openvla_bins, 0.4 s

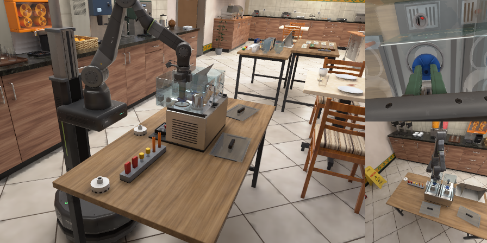R -2 -139 1416, -4 91 42, 43 -36 83, 14. Base. Camera 714, 4 -91 -42

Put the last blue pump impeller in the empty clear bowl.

128 129 128 128 128 128 0 128 128 128
